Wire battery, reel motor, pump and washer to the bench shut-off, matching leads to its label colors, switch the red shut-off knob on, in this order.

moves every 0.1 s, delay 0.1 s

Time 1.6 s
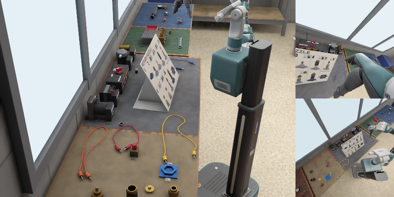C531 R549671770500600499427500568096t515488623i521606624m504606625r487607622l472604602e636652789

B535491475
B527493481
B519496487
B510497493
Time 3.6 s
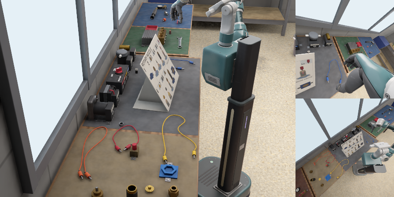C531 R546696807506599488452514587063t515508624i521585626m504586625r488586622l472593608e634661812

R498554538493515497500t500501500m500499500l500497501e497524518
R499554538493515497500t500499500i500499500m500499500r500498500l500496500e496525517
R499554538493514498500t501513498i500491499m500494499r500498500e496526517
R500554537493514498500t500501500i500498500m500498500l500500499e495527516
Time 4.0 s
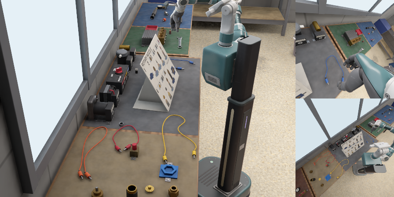C531 R546717822507597476472525593055t515512624i521582626m504582625r488581622l473584610e632670819

R500554537492515498500t500507500i500496500m500497500l500499499e494528515
R500554536492516499500t499494501i500502501m500500501e492528513
R499555535492517500500i500501500e491529512
R500555533491517500500e490531512
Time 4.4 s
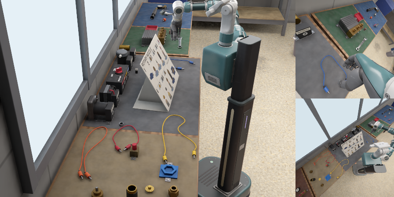C531 R545739837503593464492536593046t515517624i521578626m504579626r488580622l473582609e630681825

R500552529492516500500t500498500e490529510
R500545524493513500500e491524507
R500533514496508500500e493519505
R500522507e496513503
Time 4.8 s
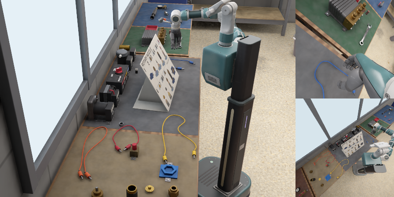C531 R545759849495588453511547588050t515514625i521579625m504579626r488580622l473582609e626692829

R500510502
hold
R500499498
hold
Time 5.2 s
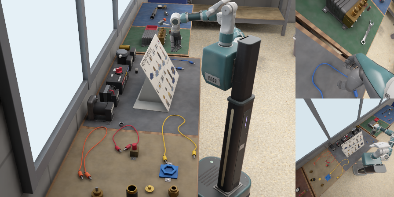C531 R545763850494588453512547587050t515514625i521579625m504579626r488580622l473582609e625695829

hold
hold
hold
R500498497
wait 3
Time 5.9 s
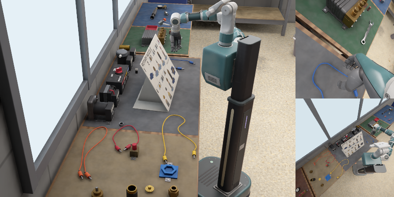C531 R545763849494588453512547587050t515514625i521579625m504579626r488580622l473582609e625695829

R500509499
R500518500
R500522501
R500519501
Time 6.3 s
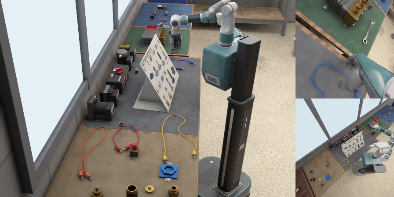C531 R545768850494588453512547587050t515514625i521579625m504579626r488580622l473582609e625696830

R500515500
R501510499
R501505499
hold
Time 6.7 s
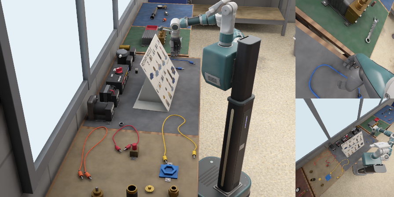C531 R545773850494588453512547587050t515514625i521579625m504579626r488580622l473582609e624699830

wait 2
R500500499
R500501499
R500503498
R500503498
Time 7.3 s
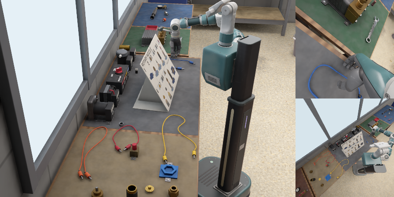C531 R545774850494588453512547587050t515514625i521579625m504579626r488580622l473582609e624700830

R500503498
R500503499
R500499499
R500499498
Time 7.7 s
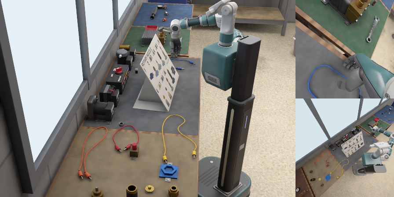C531 R545775850494588453512547588049t515514625i521578625m504579626r488580622l473582609e624700831

hold
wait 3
R500499497
R498500488500500501500
R496501478
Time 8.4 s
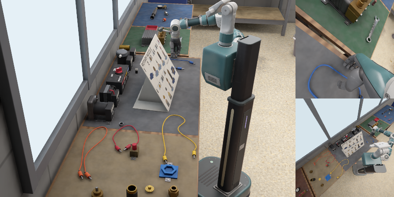C531 R545775850494588453512547587050t515514625i521579625m504579626r488580622l473582609e624700831

R495501470
R496500468
R496500467500500500500
R496500467
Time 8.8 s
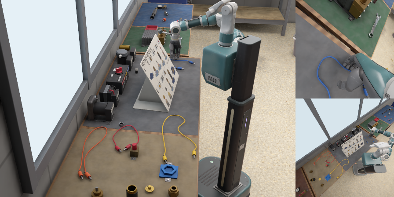C531 R543775839493588454511547588050t515514625i521579625m504579626r488580622l473582609e624699830

R495498468e494494498
R495494470
R496485477
R498476483
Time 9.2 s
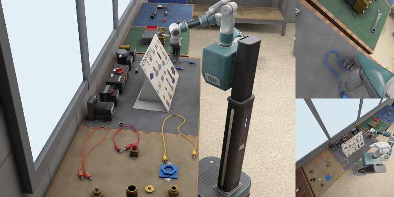C531 R541774827493588454511547588050t515514625i521579625m504579626r488580622l473582609e623697830

R499471489
R499472491
R499481494
hold
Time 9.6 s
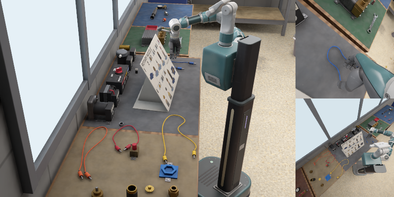C531 R541763823493588454511547588050t515514625i521579625m504579626r488580622l473582609e623693829

hold
hold
R500500498
R500498497
R497489494
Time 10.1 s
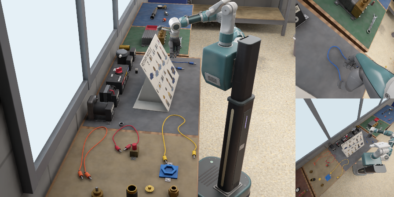C531 R541762823493588453511547587050t515514625i521579625m504579626r488580622l473582609e623692828

R494476489e495487495
R490459483501497500500e492479491
R487446478501494500500e490475489
R485437475500488500500e488474487
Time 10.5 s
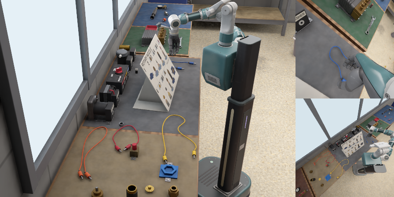C531 R539754820494588454510547588050t515514625i521579625m504579626r488580622l473582609e622687827

R484435475500484500500e486475486
R484435475500478500500e485477485
R484436474500474500500e482479484
R482439471499470500500e478480482
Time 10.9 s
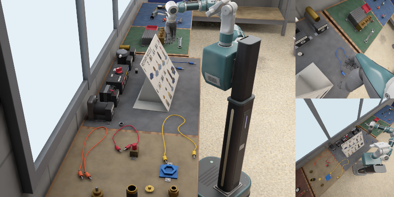C531 R533729810504589454492546588050t515514625i521579625m504579626r488580622l473582609e617677821

R480443467499467500500
R475452460500465500500
R472461453500465500500
R468472445500467500500e458490470
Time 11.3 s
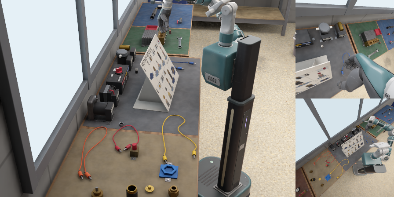C531 R526706798523588459455547576050t515514625i521579625m504579626r488580622l473582609e607669813

R466479440500470500500e457492466
R465487438500472500500e455496463
R464492437500473500500e455501460
R464498437500473500500e455504456
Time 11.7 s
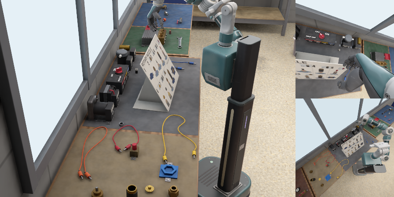C531 R514697776538588473427547550050t515514625i521579625m504579626r488580622l473582609e590666799

R465502437500474500500e458507452
R469507443499480500500
R473509451499487501500
R481510466500494501500
